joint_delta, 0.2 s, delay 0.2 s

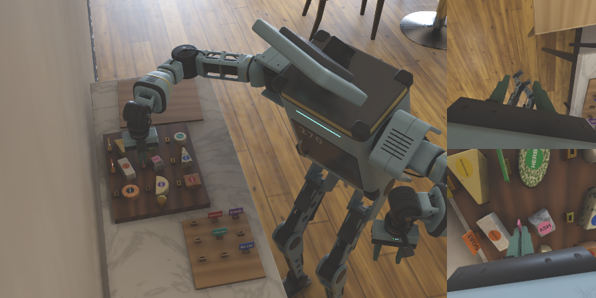R joints 102 69 -80 92 -95 88 144, 497 -457 61, -1 0 -100, -86 50 0, 3. L joints -27 92 67 132 102 -101 -98, 328 392 182, 0 0 -100, 59 -81 0, 48. Torso joints 427. Base. Camera 1306 750 1441, -52 -52 -68, -72 70 1

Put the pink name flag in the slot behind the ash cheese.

R500500500500499500500511 B500500500
